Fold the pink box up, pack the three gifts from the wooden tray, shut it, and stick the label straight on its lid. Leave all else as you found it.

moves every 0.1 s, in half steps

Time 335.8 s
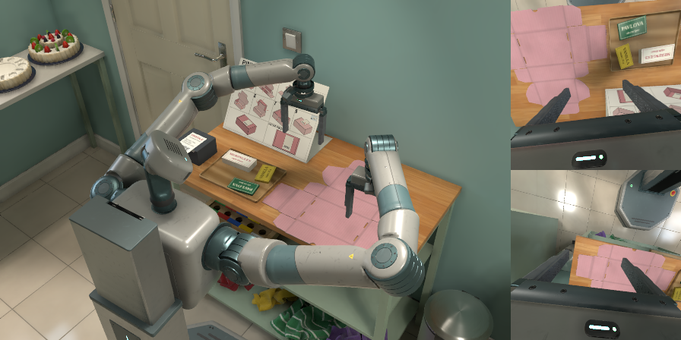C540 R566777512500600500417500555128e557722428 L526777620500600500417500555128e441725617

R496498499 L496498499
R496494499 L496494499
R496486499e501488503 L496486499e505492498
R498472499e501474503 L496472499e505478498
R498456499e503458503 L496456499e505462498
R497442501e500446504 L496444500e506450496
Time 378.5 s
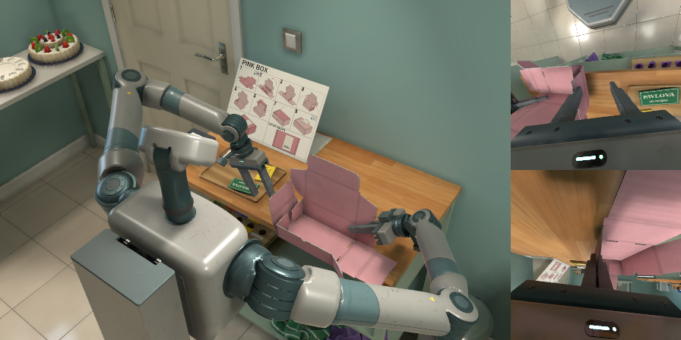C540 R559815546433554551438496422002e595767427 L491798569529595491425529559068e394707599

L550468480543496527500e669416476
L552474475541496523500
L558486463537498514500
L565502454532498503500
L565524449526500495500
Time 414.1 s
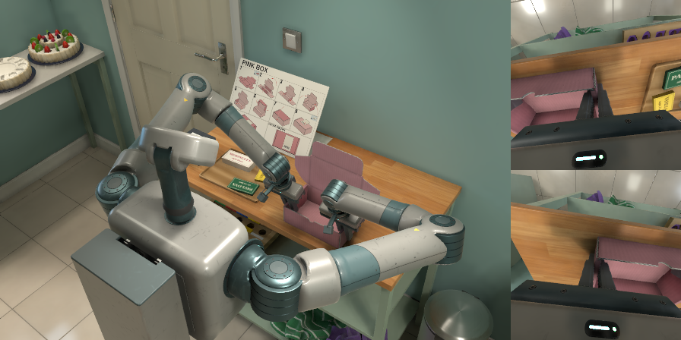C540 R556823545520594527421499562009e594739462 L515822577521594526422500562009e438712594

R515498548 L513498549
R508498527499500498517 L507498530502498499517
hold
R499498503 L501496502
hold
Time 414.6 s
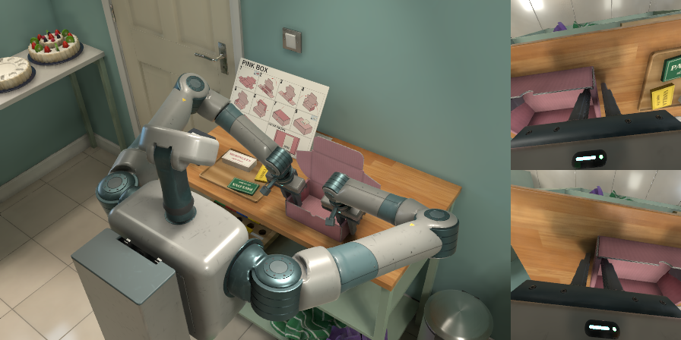C540 R558823551521594526421500562026e592739466 L516822584521594527421500561026e437713594

R500492500 L501490497
R499456498 L499456498e495470498
R499412498 L497416499500500500507e483440496
R502380495503492501500 L484388507498500501500e463418496
R507374490503482501500 L463384516495498502523
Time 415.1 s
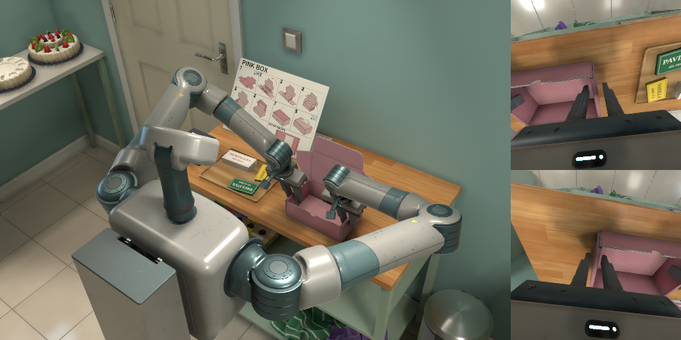C540 R559813551521594527421500561026e593733465 L516813584521594527421500561033e435706594

R515392485503470501500 L431410532490494507500
R521414482503460501500e526448440 L405440548484490509517e435470507
R524434481504454500500 L387468561481488513500e388484519
R526442480504450500500 L379482567480488513516e382498519
R528448479504450500500 L374492571479488512500e378510516
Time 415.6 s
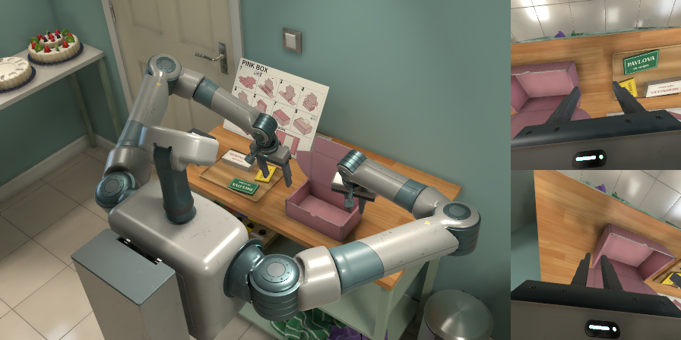C540 R563797548513593533408498540026e598723454 L500801593514597519418501557083e416697596

R526446480504450500500 L374498571479488512518e384526514
R525446478505450502500 L375506573480488513500e391534511
R528446479505450502500 L380516570480486513520e407540508
R529448481507450501500 L399544560480486515500e442546508
R530452483507448501500 L422566545480486515500e475550509
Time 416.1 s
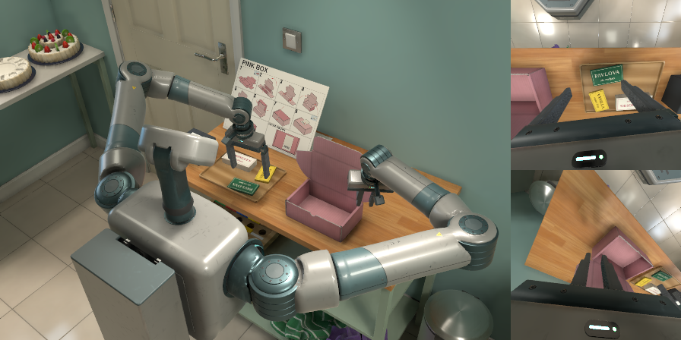C540 R568787545500592539400497507026e601719440 L477803607505600506413501550121e395703598

R529454487506448499500 L451562528e497544508
R529458492504448500500 L476540515492494506500e504526505
R528462499504450500500
R526466504504450500500
R527472512505450502500
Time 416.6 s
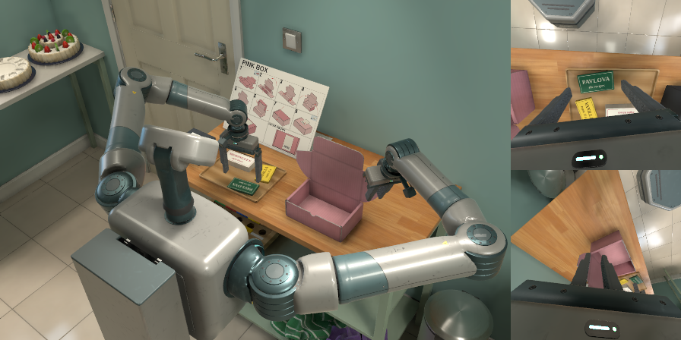C540 R574779544486591539404497473026e602719434 L471811611500600500411501546121e394708599

R527478521505450502500
R529484531505448502500
R529490540506448499500
R528494544506448499500e487510565
R528496549506450499500
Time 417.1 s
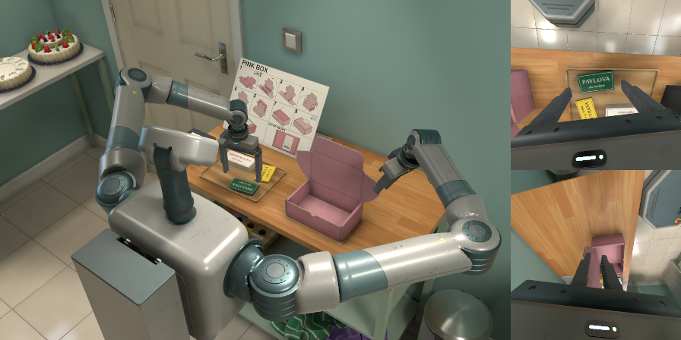C540 R579776550472589535418497442026e601721441 L471811611500600500411500546121e394708599

R529498551506450499500
R528498549506452499500
R520500535504464500500
R511500519
hold
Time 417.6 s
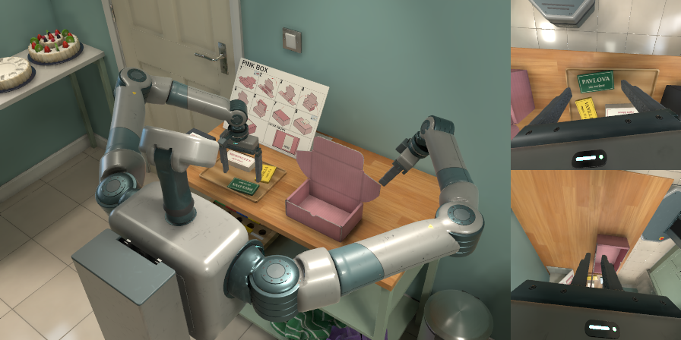C540 R584776558462588528438498422026e598723454 L471811611500600500411500546121e394708599

hold
hold
hold
L497524497e502528505
L494548496e501550508
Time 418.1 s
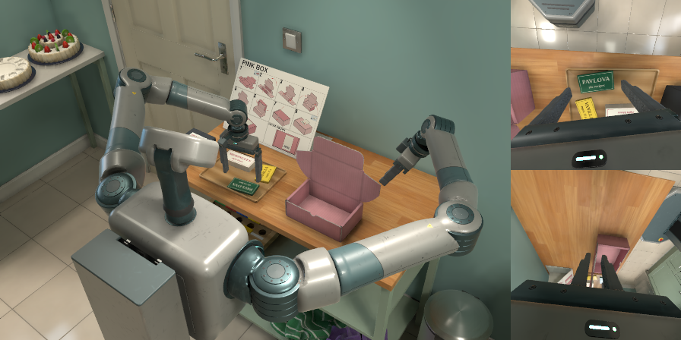C540 R584776558462588528438499421026e597723455 L471811611500600500411500546121e394708599

L494566496
L495566498
R499498498 L497552499
L498538496
L499522498
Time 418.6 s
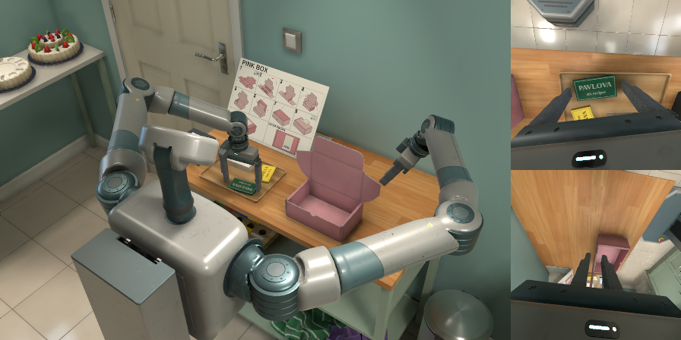C540 R584776558462588528438499421026e598723455 L470823611500600500411500545121e394717600

hold
hold
hold
hold
L499498498500500500496
hold
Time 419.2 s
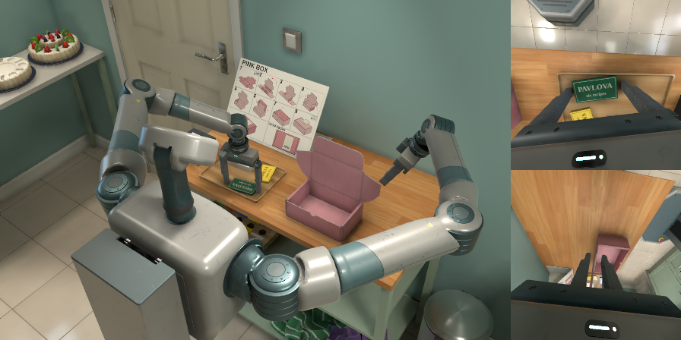C540 R584776558462588528438499421026e597723455 L470824611500600500411500546118e394718600

L499498498500500500496
hold
L499498498500500500496
hold
L499498498500500500496
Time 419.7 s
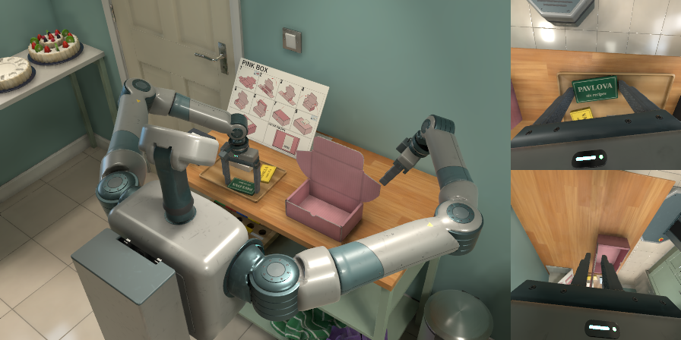C540 R584776558462588528438499421026e598723455 L470824611500600500411500546110e395718600

hold
L499498498500500500496
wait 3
L499498498500500500496
hold
hold
R494500496 L500454496
R487506495 L506414493e496454495
R469520509500502500500 L527388477502502499500
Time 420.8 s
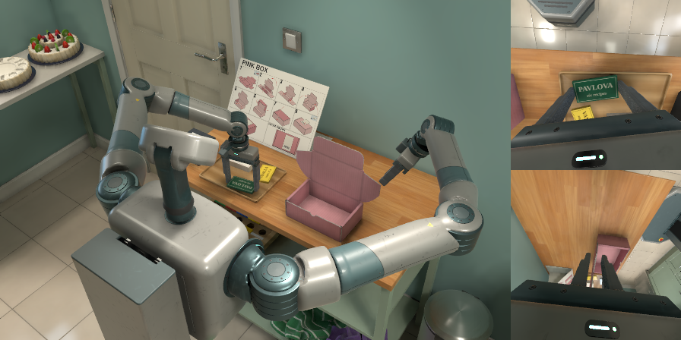C540 R584777558462588528438499421026e598723454 L471820611500600500411501545104e394716600

R450534526 L551390458501506502500
R434548544 L579410437501508502500
R429556553500500500497 L597430427500510500500
R427558556e476528559 L607450420500510500500e606470493
R429554553 L614462417500510500500e615474489
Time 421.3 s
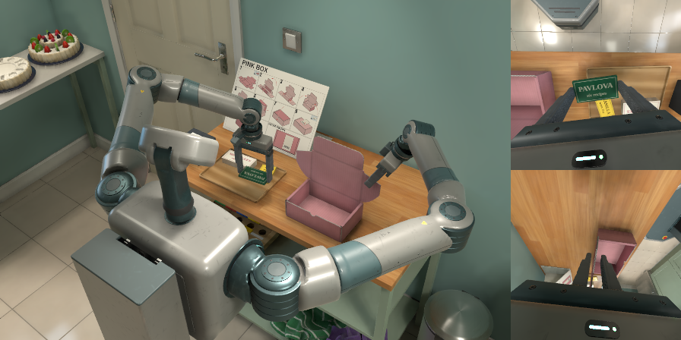C540 R573785566463588528438499422023e595727461 L485803600500600500413500550104e404706599

R444538538 L616472416500510500500e624484485
R467522519502500499489 L620480416500510500500e629494480
R487506506 L623490417499510498500e629502476
R496500500502500499488 L624496419499510498500e633510470
R497498499500500500500 L624500419499510498500e631514464
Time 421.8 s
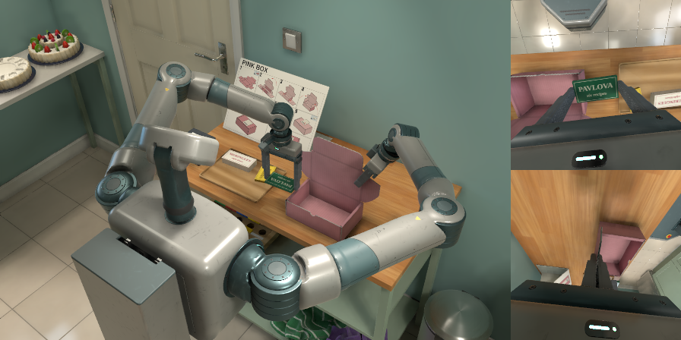C540 R566790571463588529438499422002e593729466 L508800585500600500417500555104e428704595

L622502420499510498500e630516458
L623502422499510498500e625514451
L620506425501510497500
L602524438501508497500
L576548454502506499500
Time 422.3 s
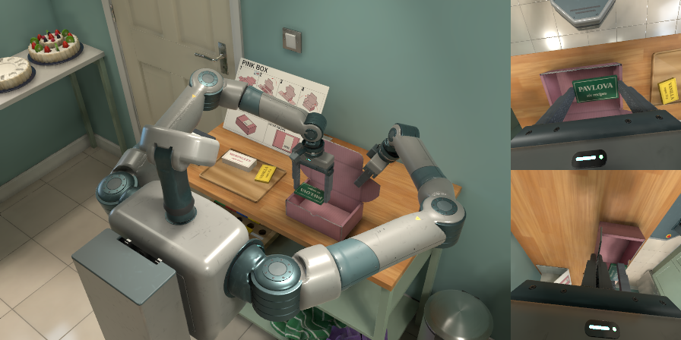C540 R566790571463588528438499422002e593729466 L531801571500600500420500561104e452706586

L546570475
R497498499 L522584490
L508590499
L500592500e519562494
L497580499e511550495
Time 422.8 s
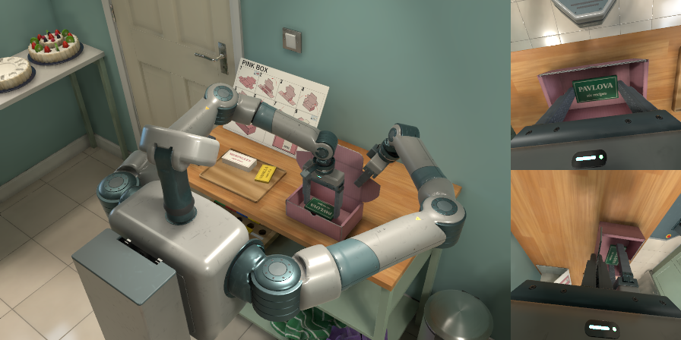C540 R566790571463588528438499422002e593729466 L538817568500600500421500562104e460717583

L497560499
L497536499
hold
hold
hold
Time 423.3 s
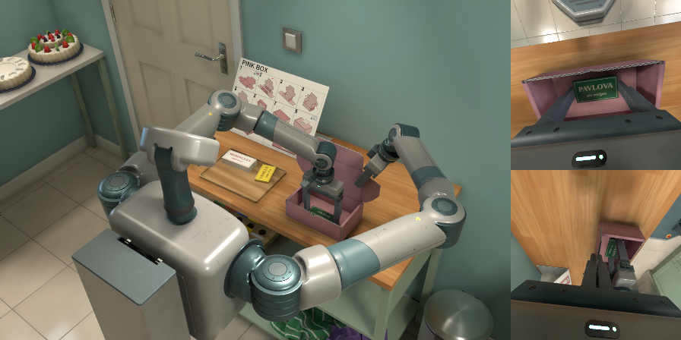C540 R567790571463588528438499422002e593729466 L538825568500600500421500562104e461722583

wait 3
L496500500
hold
hold
L496500500500500500510
hold
hold
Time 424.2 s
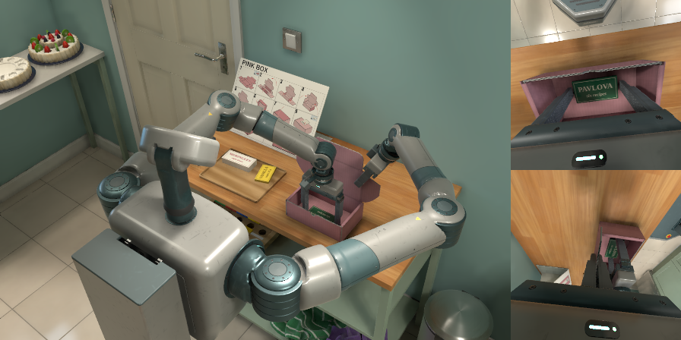C540 R567790571463588528438499422002e593729466 L537825568500600500421500562114e461722583

hold
L497490499
L497456499
L497414499
L496380502e485434505
L487370506500500500495e476422506
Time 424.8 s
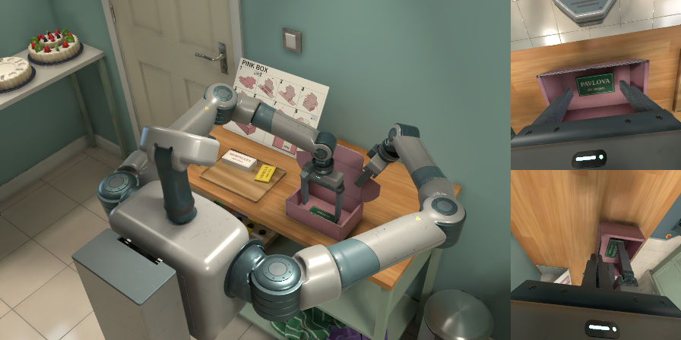C540 R567790571463588528438499422002e593729466 L537813568500600500421500562114e459716584

L458392523500496500500
L425424544500492500496
L398458562500490500500
L385478570498488501496e392484548
L379490573498488501500e384486544
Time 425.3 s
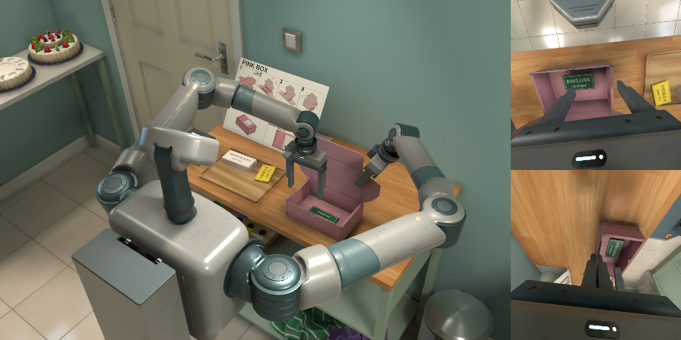C540 R567790571463588528438499422002e593729466 L522801577501600500418500557101e445706590

L377492574498486501496
L379494577500486500500
L383496582501486502496
L395498594501486502500e399504523
L411500605501486502496e418510517
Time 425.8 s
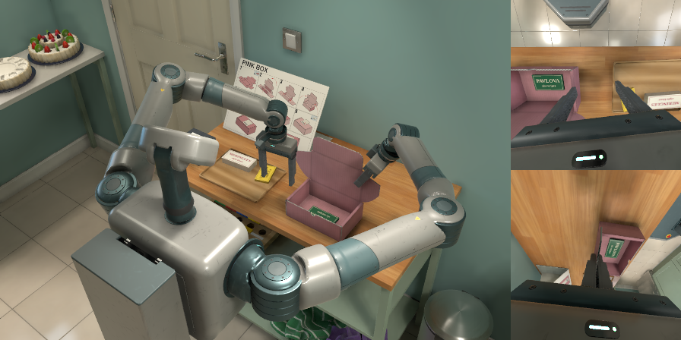C540 R566790571463588528438499422002e593729466 L501800593501600500413501550089e421705597

L432502618501486502500e438516512
L451506627501486502496e465524509
L467510633500486500500e488530507
L477516632500486500496e504532505
L485542614500484500500
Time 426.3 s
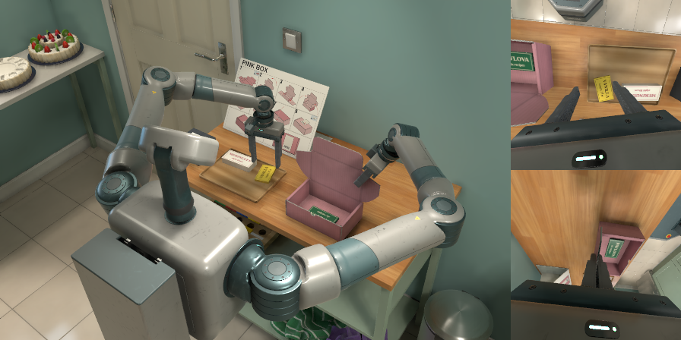C540 R566790571463588528438499422002e593729466 L492802618500600499409501541081e413708599

L490564587502486499496
L495562553503488501500
L496540526503494501496
hold
hold
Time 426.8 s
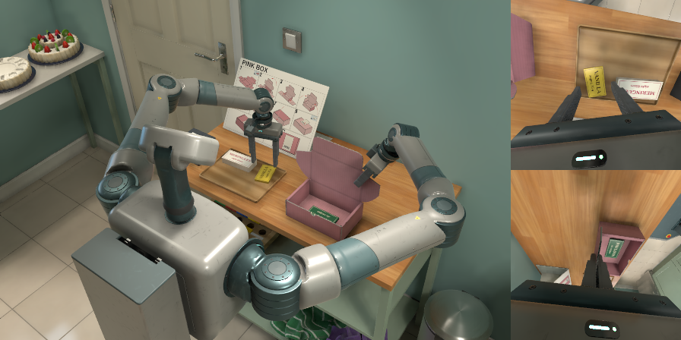C540 R566790571463588528438499422002e593729466 L491811627500600500407500536073e415715599

L499498498502500499500
hold
L499502498
L499522498500500500497
L497546497
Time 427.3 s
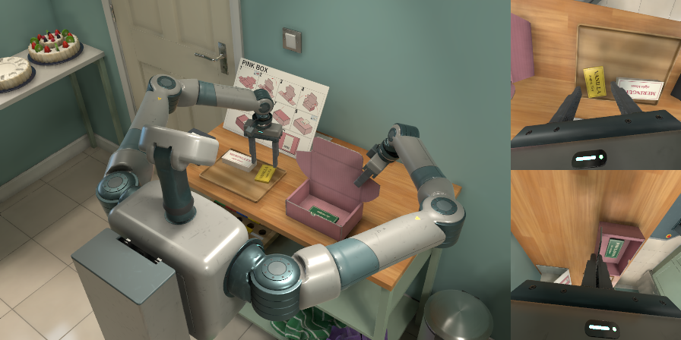C540 R566790571463588528438499422002e593729466 L491813627500600500407500536070e415716600

L497562497
L497564497e517540499
L499552498e519530498
L498540496
L499522498
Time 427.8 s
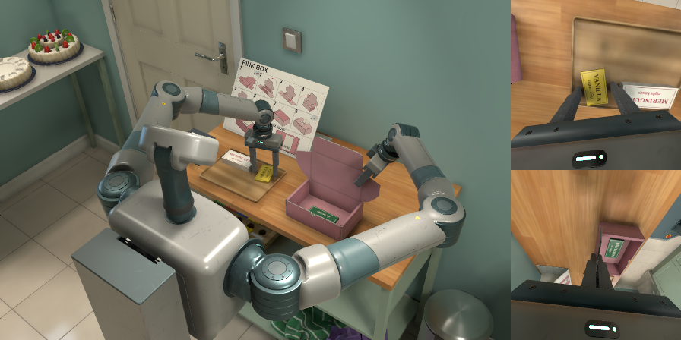C540 R566790571463588528438499422002e593729466 L491823627500600500407500536070e417722600

hold
hold
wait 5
L500496496
hold
hold
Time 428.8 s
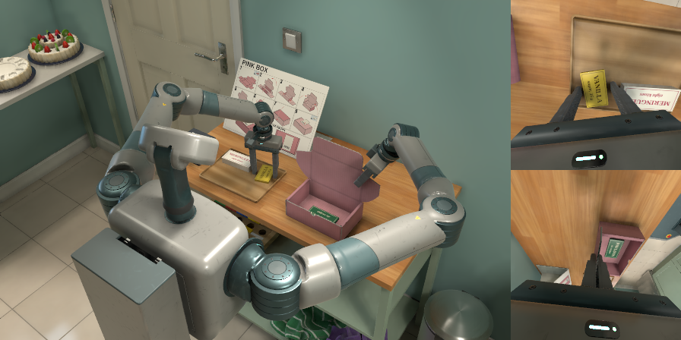C540 R566790571463588528438499422002e593729466 L491824627500600500407500536070e417722600

hold
hold
L499498498500500500496
hold
L499498498500500500496
L499498498500500500496
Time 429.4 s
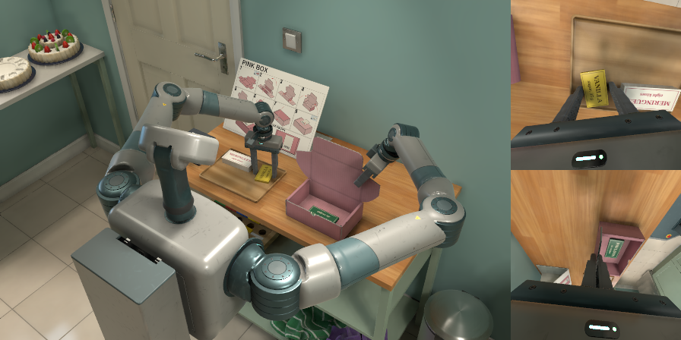C540 R566790571463588528438499422002e593729466 L491824627500600500407500536062e418722600

L499496498500500500496
L499496498500500500496
L499496498502500499496
L499498498502500499496
L499498498500500500496
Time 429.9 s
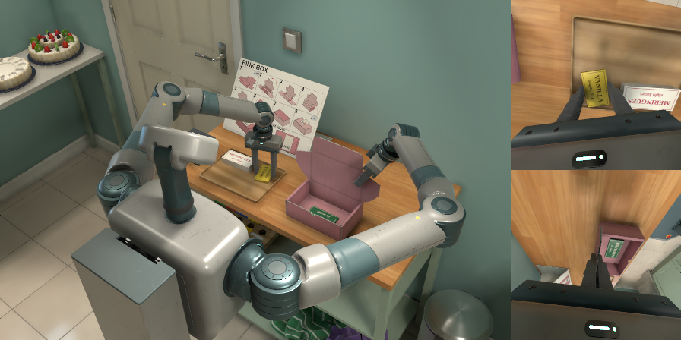C540 R566790571463588528438499422002e593729466 L491824627500600500407500536055e417722600

hold
L499498498500500500496
hold
hold
hold
L498452495500502500506
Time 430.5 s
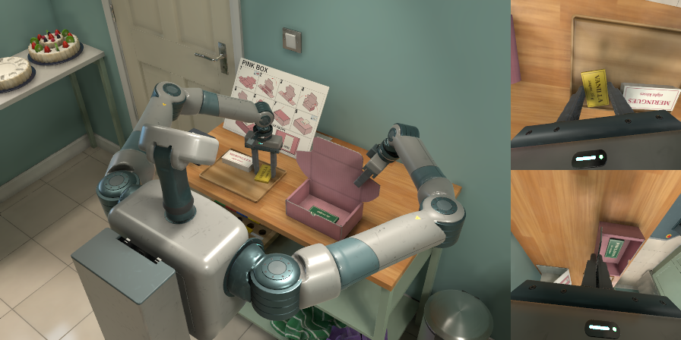C540 R566790571463588528438499422002e593729466 L491824627500600500407500536054e417722600

L499412487500508500500
L499390468500520500500
L498400446500534500500e481440497
L499428428501544502500
L498450420501550502500
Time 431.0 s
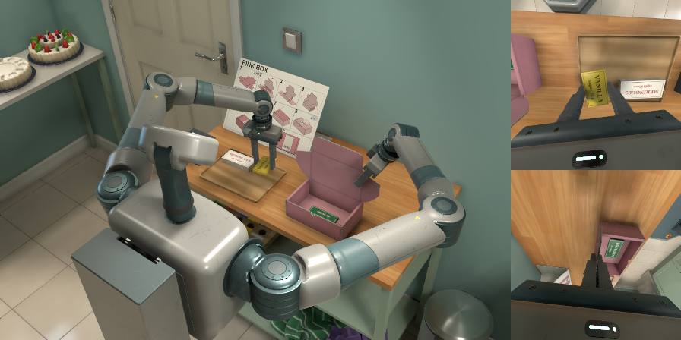C540 R566790571463588528438499422002e593729466 L491809621500600501413500549054e413712599

L500464417501552502500
L500470417500554500500
L503474418500554500500
L508476420500552500500
L514478424503552501500e520484496
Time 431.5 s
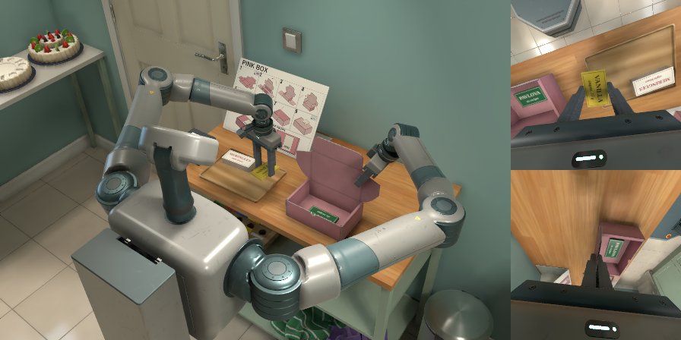C540 R566790571463588528438499422002e593729466 L492803606500600501435499576054e411708599

L522480427503552501500e528484494
L530484430503554501500e539490494
L538486433500554500500e545494493
L545490439500554500500e553498492
L554492444500552500500
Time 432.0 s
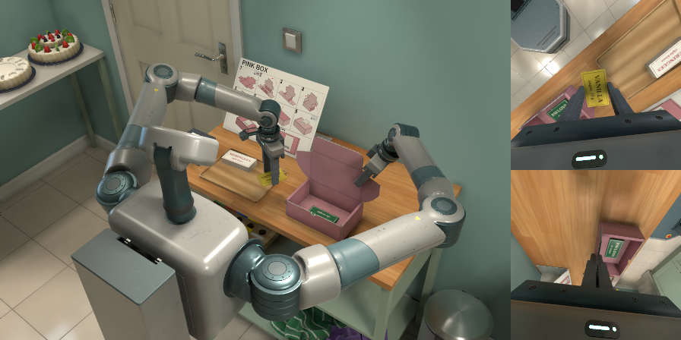C540 R566790571463588528438499422002e593729466 L498800593500600503465498594054e417705598

L560496447500552500500
L565498449502552499500
L569498452502552499500
L570500451502554499500
L570500451502554499500e580508478
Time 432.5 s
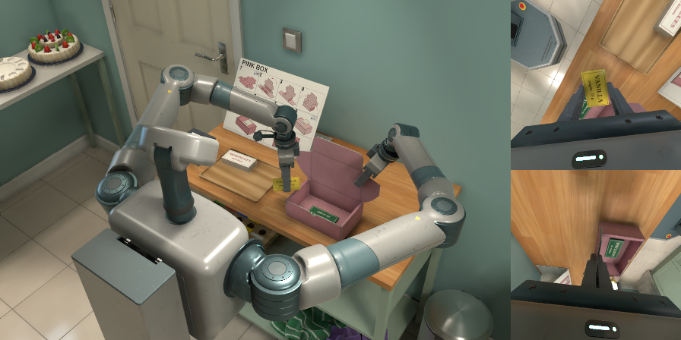C540 R566790571463588528438499422002e593729466 L510800583501600503500497600054e429706595

L572500451502554499500
L573498453502552499500
L573498453502552499500
L571500453502552499500
L571502453502552499500
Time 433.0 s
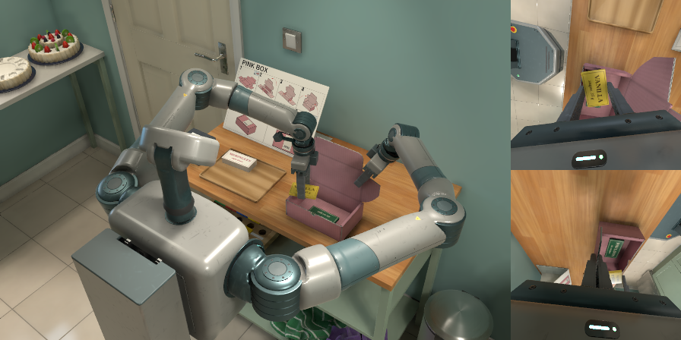C540 R566790571463588528438499422002e593729466 L525800574502600503535496594054e444708591

L572510455502552499500e575520467
L567522459502550499500
L552546470502538499500
L532570484
L515590494
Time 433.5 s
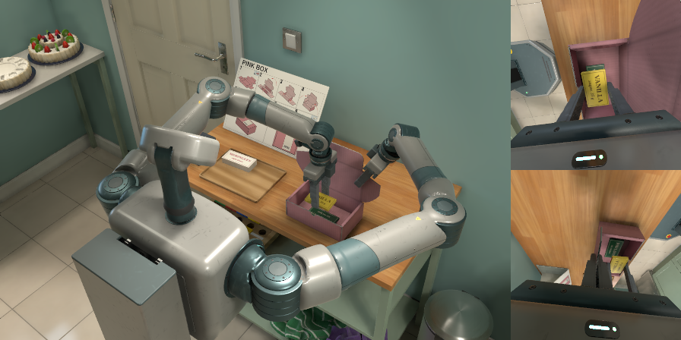C540 R567790571463588528438499422002e593729466 L537806567503600503561496579054e456713585

L504594500
L500584500e516552493
L497564499e513542494
L497540499
hold
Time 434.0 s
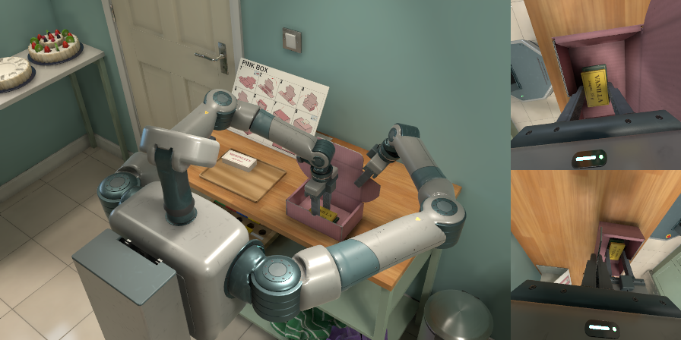C540 R567790571463588528438499422002e593729466 L538821567503600504561495579054e458722585

hold
hold
hold
hold
L497498499500502500511
hold
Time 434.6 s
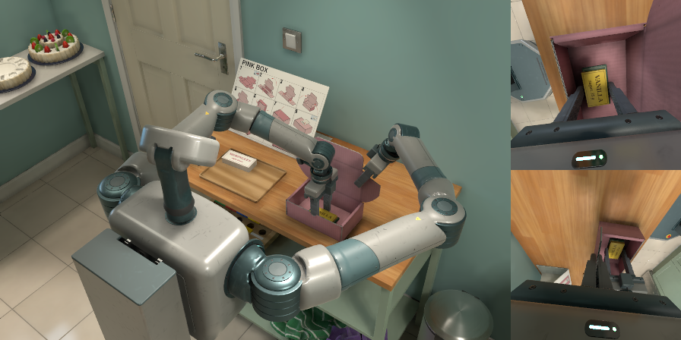C540 R566790571463588528438499422002e593729466 L538822568503600504562495579064e458723585

hold
L497498499
L497492499
L497456499
L496414500
L487380506e475428509
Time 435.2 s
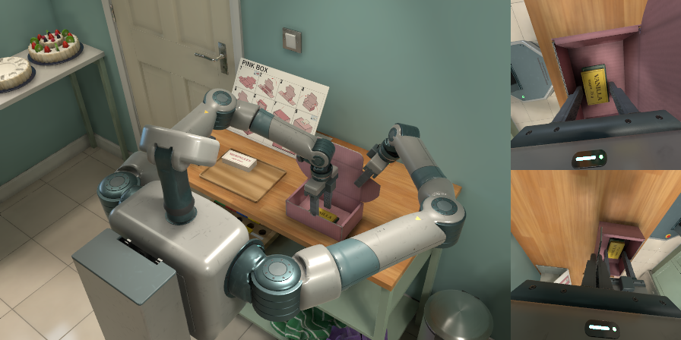C540 R566790571463588528438499422002e593729466 L537818567503600504562495578065e458721585

L472376517
L441404535500498500500
L412442554
L387472567499496503500e396482546
L378488576499496503503e387490546
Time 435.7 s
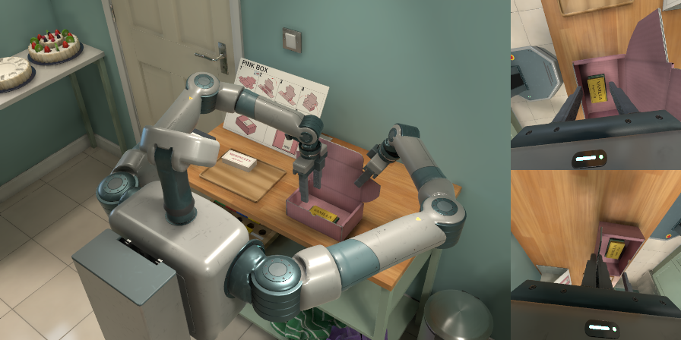C540 R567790571463588528438499422002e593729466 L527801574503600504561495579065e444710591

L376492576e382492541
L376494576496498502500e378494536
L379494577496496502500
L381496583
L388498593499496503500
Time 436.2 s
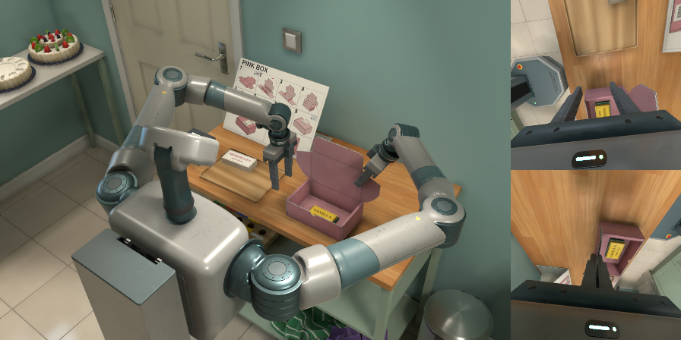C540 R566790571463588528438499422002e593729466 L504800590503600502559497580068e421708598

L396498601
L408500608499496503500e414514509
L417502615499496503503e433514506
L424504621e447514504
L426504624e455514502
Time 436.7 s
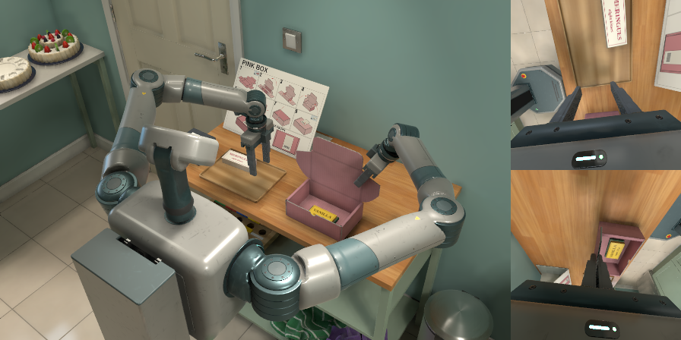C540 R566790571463588528438499422002e593729466 L486801611501600501558498582071e403710600

L429504625498498501500
L428504624498496501500
L429506625
L431512620501496502500
L440538603501496502500e506536504
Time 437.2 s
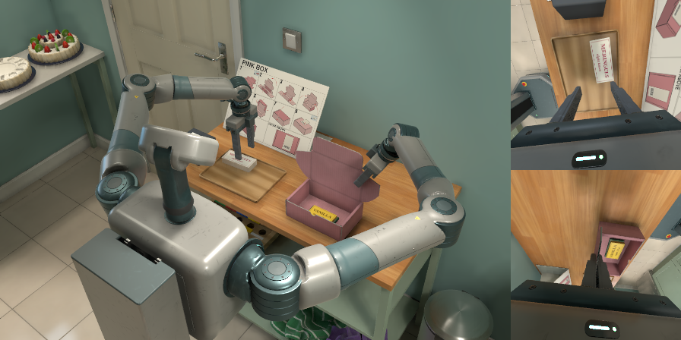C540 R566790571463588528438499422002e593729466 L472802635501600499556500583071e396714600

L456562578e517542504
L473560547
hold
hold
hold
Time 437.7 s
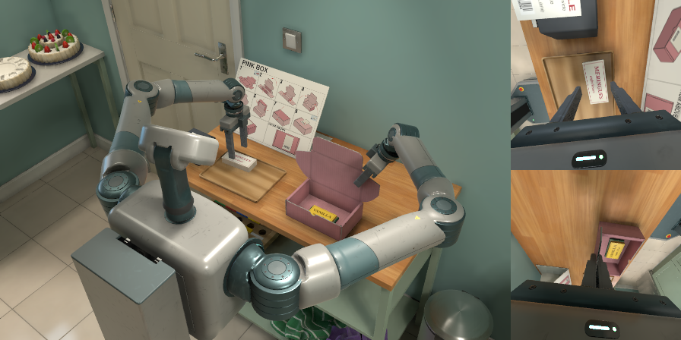C540 R566790571463588528438499422002e593729466 L467811646500600499555500583071e397720601

hold
L496528500
L493556499
L493568499
L497558499
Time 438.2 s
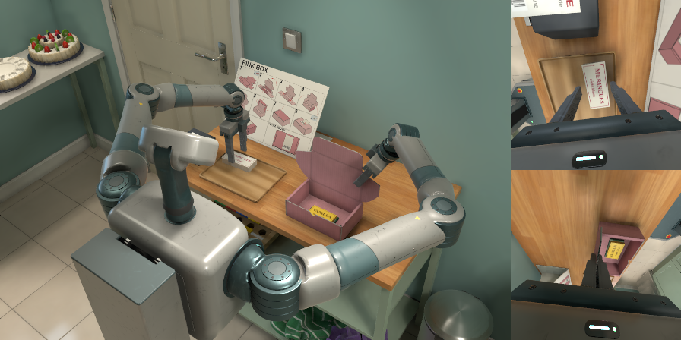C540 R566790571463588528438499422002e593729466 L466817646500600500555500583071e398723601

L499536498
hold
hold
hold
hold
L498496496500500500496
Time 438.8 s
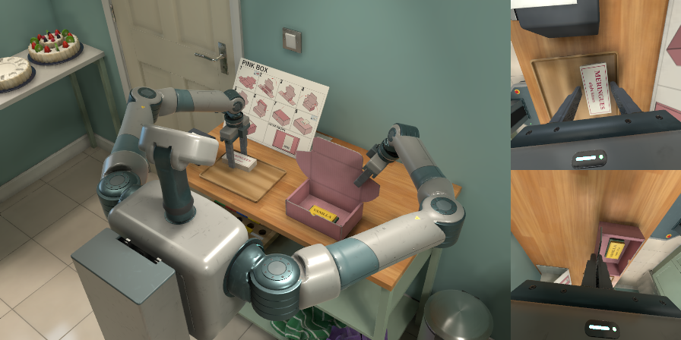C540 R566790571463588528438499422002e593729466 L466822646500600500555500583071e398726601

hold
L498496496500500500496
hold
L499498498500500500496
hold
